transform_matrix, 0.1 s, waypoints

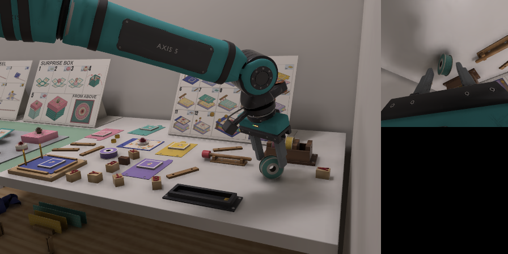R 831 -158 53, 32 6 -94, -12 99 2, 55. Base. Camera 280 -690 345, 51 82 -27, 84 -54 -5
matrix: -0.939 -0.115 0.324 0.831 -0.102 0.993 0.059 -0.158 -0.329 0.022 -0.944 0.053; gripper: 0.055
base: 0.000 0.000 0.000

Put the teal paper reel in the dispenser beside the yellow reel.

matrix: -0.938 0.339 0.077 0.833 0.339 0.941 -0.013 -0.156 -0.077 0.014 -0.997 0.057; gripper: 0.040
